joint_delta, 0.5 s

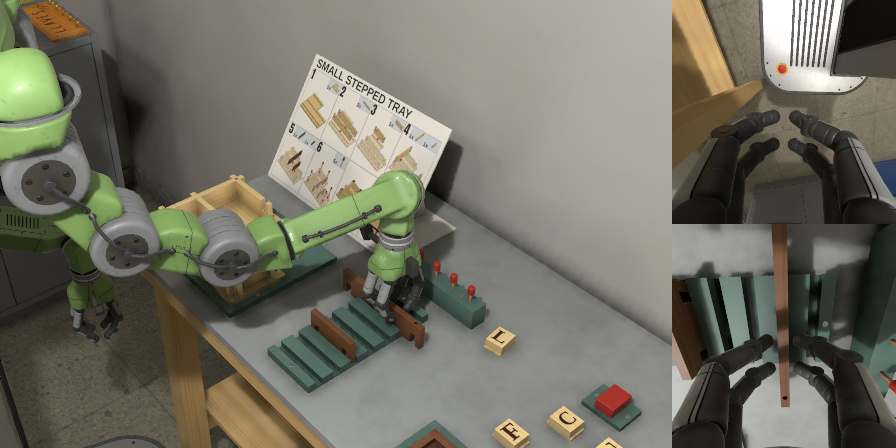R joints 1 30 21 50 136 125 120, 623 -209 854, 0 0 -100, 97 26 0, 21, tips 19 -19 147, 18 18 147, -18 19 146, -18 -18 147. L joints -4 -42 -3 110 159 76 162, 135 194 631, 0 0 -100, -100 0 0, 9, tips 18 13 147, 18 -12 146, -18 -12 147, -18 13 146. Torso joints 727. Base. Camera 27 -1282 1980, 33 72 -61, 91 -41 0

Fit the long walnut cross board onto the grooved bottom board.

R502498496502509491500491t500505500i500495500m500496500r500505500 L500500500500500500500501t500500500i500500500m500500500r500500501 B500500500
